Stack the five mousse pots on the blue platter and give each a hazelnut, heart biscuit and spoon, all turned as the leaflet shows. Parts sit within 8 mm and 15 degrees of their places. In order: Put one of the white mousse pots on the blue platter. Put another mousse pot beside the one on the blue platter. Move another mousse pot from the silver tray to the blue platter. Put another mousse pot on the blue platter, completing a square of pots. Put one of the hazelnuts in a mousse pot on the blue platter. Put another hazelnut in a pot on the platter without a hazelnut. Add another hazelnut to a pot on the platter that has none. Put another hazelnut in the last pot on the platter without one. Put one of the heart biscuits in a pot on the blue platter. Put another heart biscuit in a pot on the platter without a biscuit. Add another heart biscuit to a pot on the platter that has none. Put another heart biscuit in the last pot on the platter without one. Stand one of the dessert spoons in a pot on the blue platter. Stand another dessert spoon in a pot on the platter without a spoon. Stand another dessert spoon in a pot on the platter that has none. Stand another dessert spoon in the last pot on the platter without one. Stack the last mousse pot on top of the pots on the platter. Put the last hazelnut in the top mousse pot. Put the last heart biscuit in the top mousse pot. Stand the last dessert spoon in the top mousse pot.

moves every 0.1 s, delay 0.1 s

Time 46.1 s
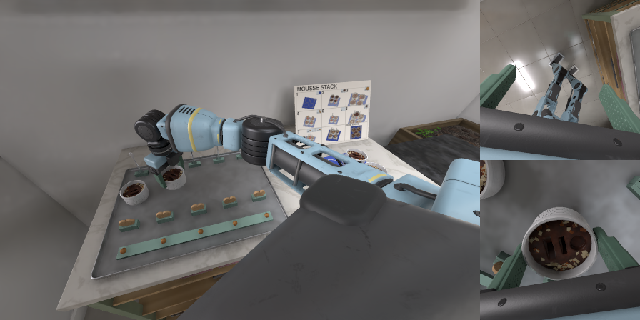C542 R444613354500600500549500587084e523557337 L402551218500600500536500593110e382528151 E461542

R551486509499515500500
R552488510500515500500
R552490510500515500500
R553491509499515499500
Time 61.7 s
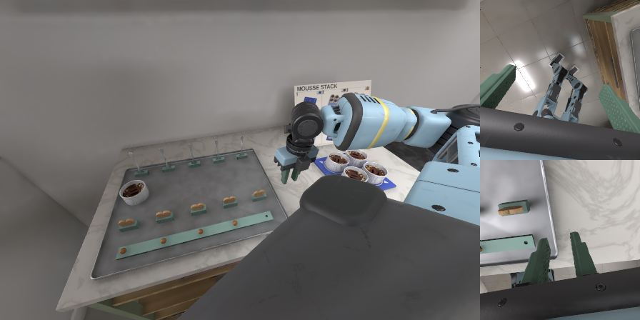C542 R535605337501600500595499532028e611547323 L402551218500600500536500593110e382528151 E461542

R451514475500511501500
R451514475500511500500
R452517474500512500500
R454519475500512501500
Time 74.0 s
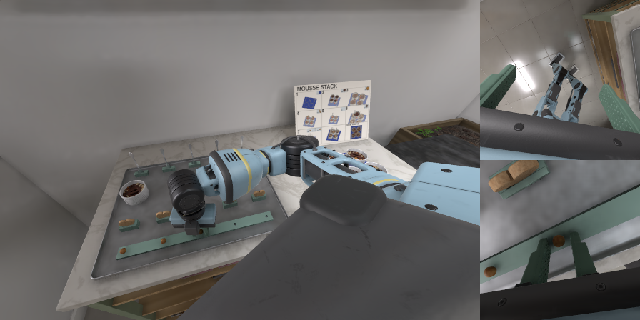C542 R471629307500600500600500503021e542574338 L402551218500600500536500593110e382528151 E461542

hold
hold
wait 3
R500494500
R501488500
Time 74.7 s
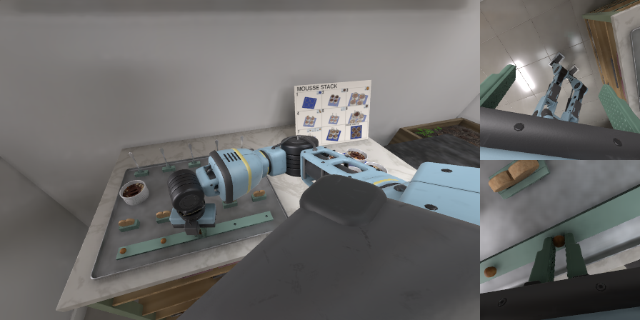C542 R471628307500600500600500503015e542573338 L402551218500600500536500593110e382528151 E461542

R506482504500501500500e506488505
R513479508500503500500e514486507
R525478515499504500500e529486508
R537480521499504500500e542486507
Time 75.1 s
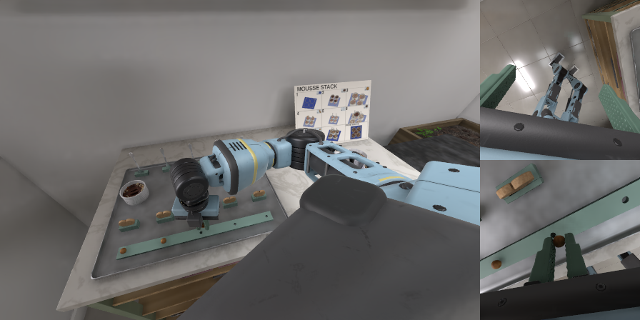C542 R477620311500600500600500499015e549568341 L402551218500600500536500593110e382528151 E461542

R544482525500505500500e550484505
R546485525500505500500
R546488524500505500500
R547490524500505499500
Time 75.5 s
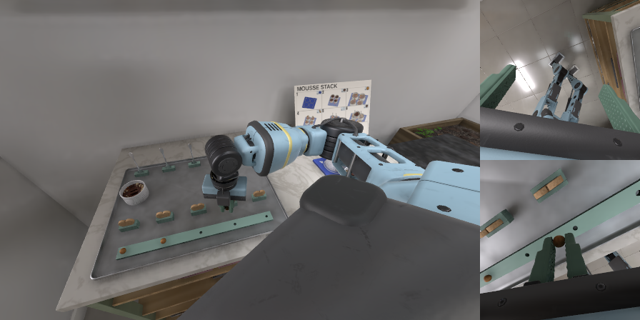C542 R496613321499600500600501492015e572562341 L402551218500600500536500593110e382528150 E461542

R548491524500505499500
R548492524500505499500
R549493523500505500500
R549494522500505500500
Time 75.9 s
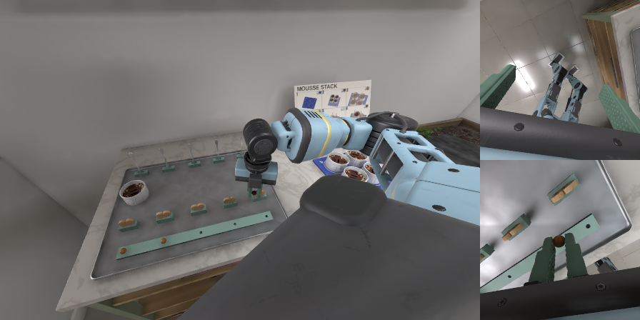C542 R517609332499600499599501484015e595555333 L402551218500600500536500593110e382528150 E461542

R549494522500506499500
R550495522500506499500
R550496521501505500500
R551497520500505500500
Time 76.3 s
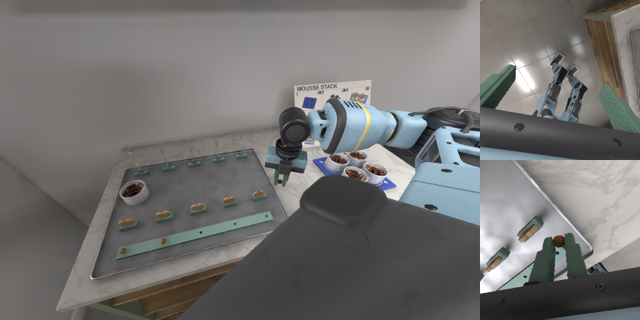C542 R539607341499600500597501476015e614546321 L402551218500600500536500593110e382528150 E461542

R551497519500505499500
R551497518500505499500e524485470
R551498518500505500500e521487470
R551499518500505500500e518488472
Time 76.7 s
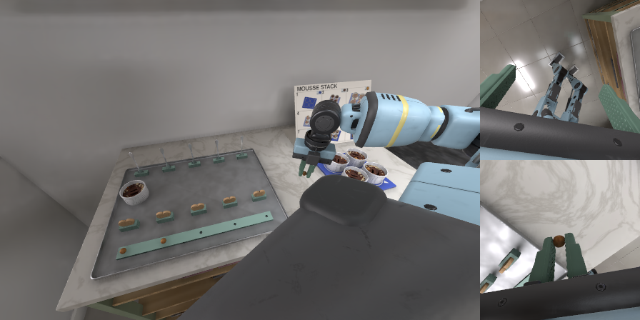C542 R561606349499600499595500469015e625539307 L402551218500600500536500593110e382528150 E461542

R552501517501505499500e514488475
R552501516501505499500e513491476
R552503515500505500500
R551503515500505500500
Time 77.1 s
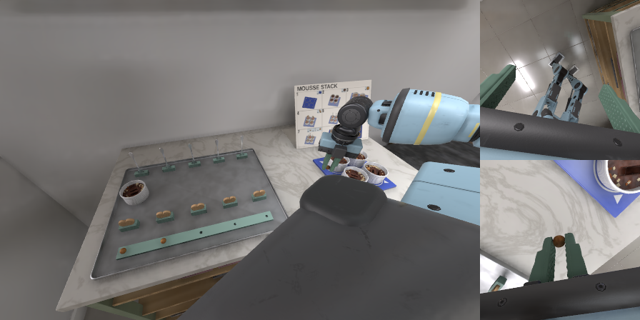C542 R584607357499600500592501461015e630535297 L402551218500600500536500593110e382528151 E461542

R552506514500505499500
R551508513500506499500
R548511511500505500500
R541514509501504500500
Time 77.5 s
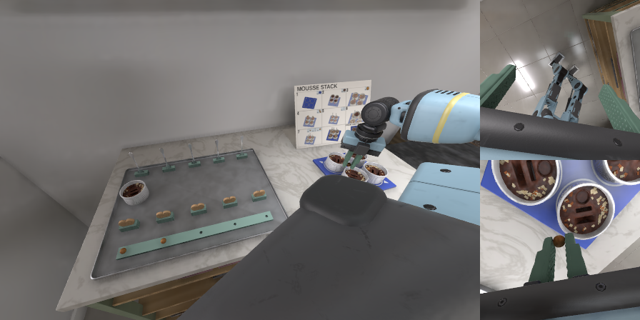C542 R605610363499600499589500454015e632533293 L402551218500600500536500593110e382528151 E461542

R529516507e501506500
R516515504
R506509502
hold
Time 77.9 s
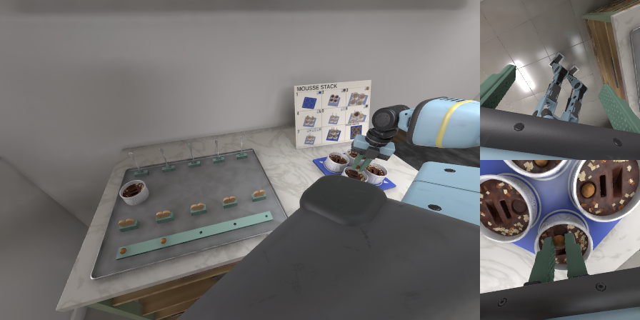C542 R614616365500600500588500453015e632535294 L402551218500600500536500593110e382528150 E461542

R500500500
hold
R500501500
R499506499499501500500
R499511499
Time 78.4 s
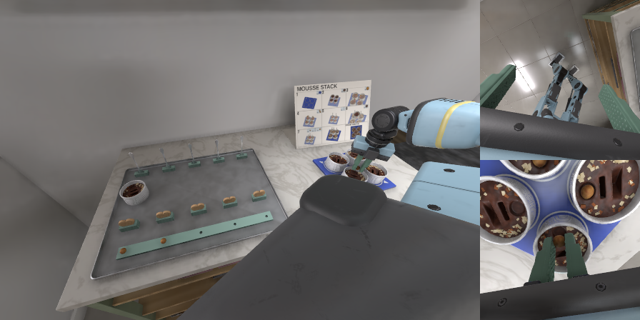C542 R614617364500600500588500452015e631535294 L402551218500600500536500593110e382528151 E461542

R499511500
R500509500
R500505500
hold
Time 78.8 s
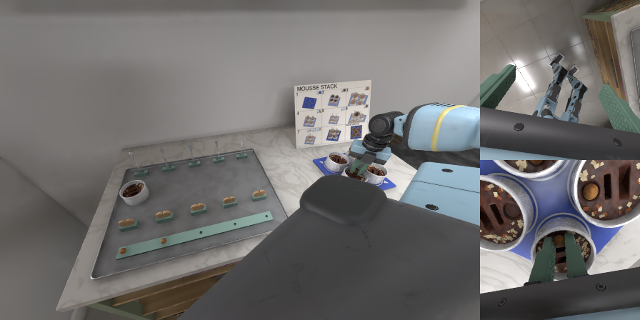C542 R614621364500600499588500452015e631535296 L402551218500600500536500593110e382528151 E461542

hold
R500500500500500500510
R500500500500500500505
hold
hold
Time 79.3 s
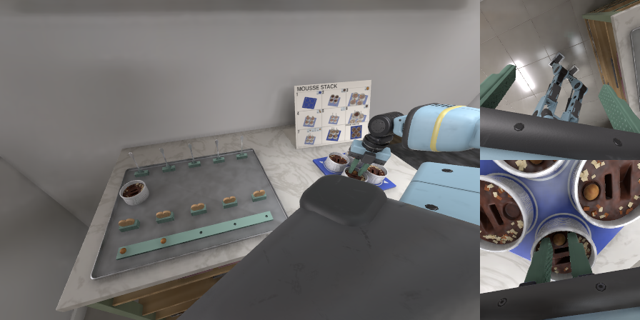C542 R614621364500600499588500452020e631535296 L402551218500600500536500593110e382528151 E461542

hold
hold
R500492500
R499483499
R494475497500499500500
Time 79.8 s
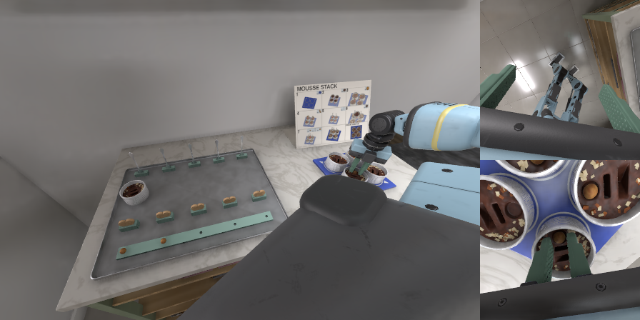C542 R613618364500600500588500452020e631534294 L402551218500600500536500593110e382528150 E461542

R487472495500498500500
R473472491500497500500
R460475486500496500508
R453481483500495500500e501501498
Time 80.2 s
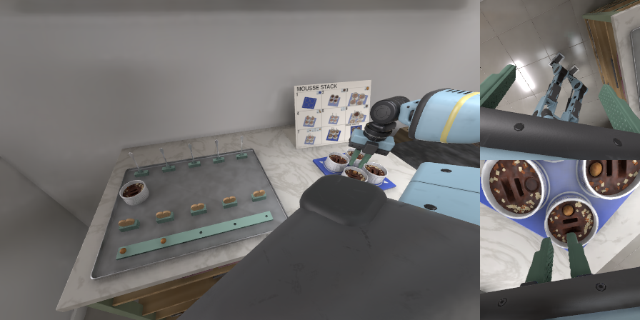C542 R602606360500600500590500456022e632532291 L402551218500600500536500593110e382528151 E461542

R450486482500495500500
R448491482499496500500
R449494482499496500500
R448496482500495501500
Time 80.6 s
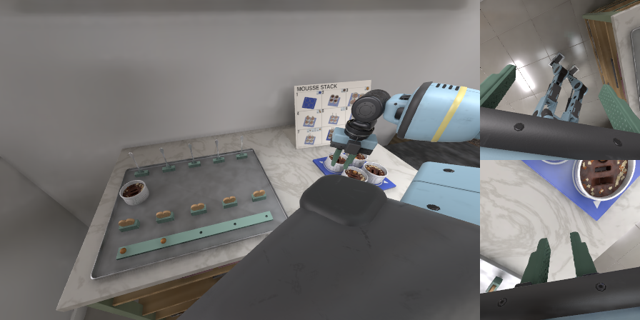C542 R581601352501600500593499462028e631533295 L402551218500600500536500593110e382528151 E461542

R447497481500495501500
R448499481499496501500
R448500482499496501500
R447501482500495500500
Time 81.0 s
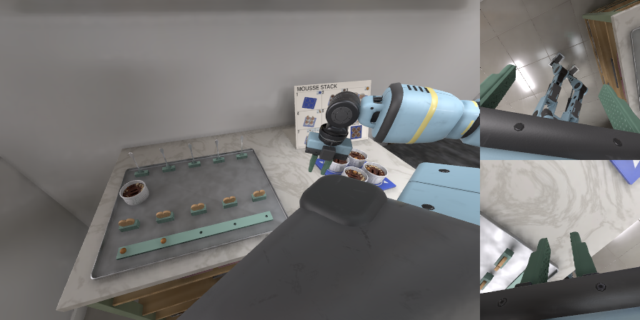C542 R558600344500600500595500469028e625537306 L402551218500600500536500593110e382528151 E461542

R448502481500495500500
R448502481500496501500
R448503481500496501500
R448504481500495500500e457522537
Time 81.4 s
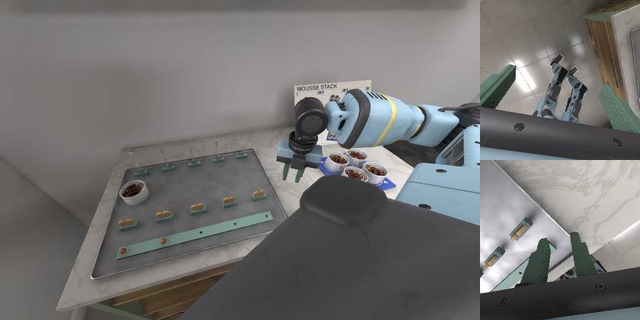C542 R535601335500600500597500475028e612547323 L402551218500600500536500593110e382528151 E461542

R448505482499495500500e451519535
R447505482500496500500
R448506481500496500500
R448506481500495501500
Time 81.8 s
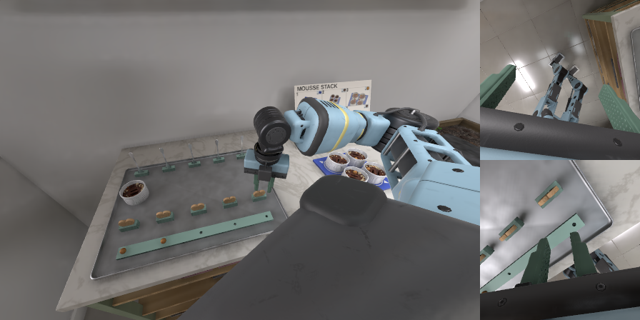C542 R513603327501600500598499482028e589555336 L402551218500600500536500593110e382528151 E461542

R449507481500495501500
R449508481500496500500
R449509481500496500500
R449509481500495501500e444509502
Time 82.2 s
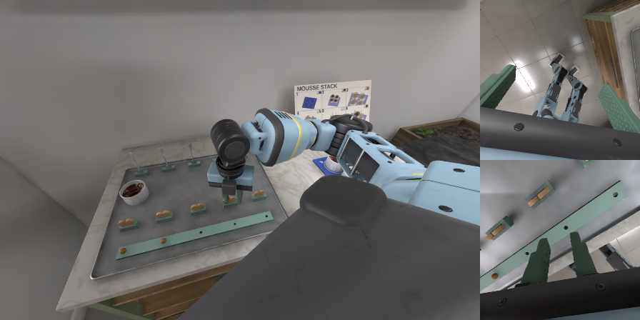C542 R490606319501600500599500489028e563562342 L402551218500600500536500593110e382528151 E461542

R449510481500495501500e445507498
R449511482500496501500e446508494
R450513481500496500500e448509490
R451514481500495500500e450508487
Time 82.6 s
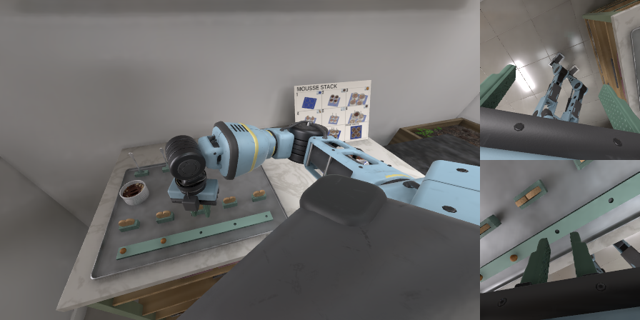C542 R468611311501600500600499495028e539566340 L402551218500600500536500593110e382528151 E461542

R451516482500495501500e453507484
R455519484500496501500
R461519486500497501500
R473520490
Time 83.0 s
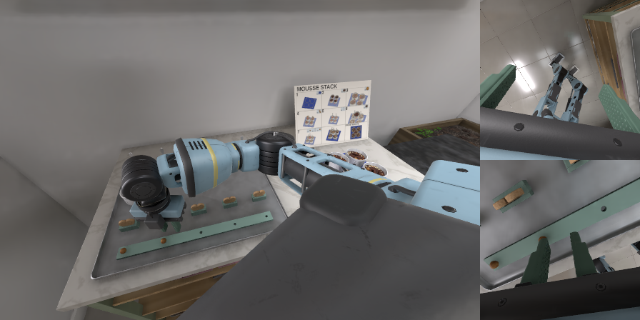C542 R448619303500600500600500502028e520569332 L402551218500600500536500593110e382528151 E461542

R485517495500499500500
R494510498
hold
R500501501500500501500
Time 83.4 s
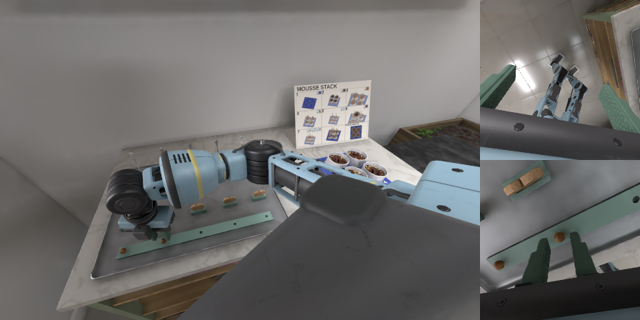C542 R444623302501600500600499503028e516571329 L402551218500600500536500593110e382528151 E461542

hold
R500501500
R500507501
R500513502
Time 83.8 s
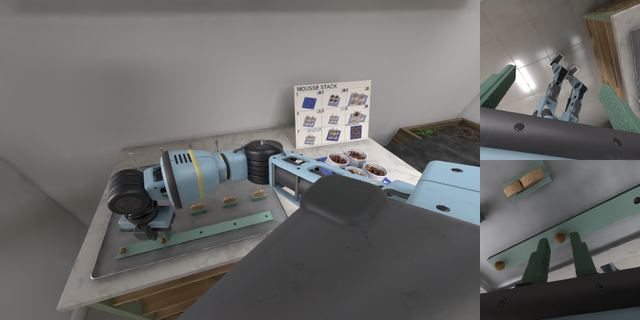C542 R444625302500600500600500502028e517572329 L402551218500600500536500593110e382528151 E461542

R500514501
R500510501
hold
R500501500
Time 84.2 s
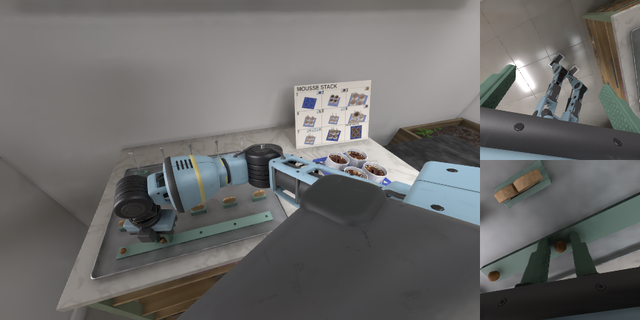C542 R444629303500600500600500503028e517574329 L402551218500600500536500593110e382528151 E461542

R500500500500500500483
hold
hold
hold
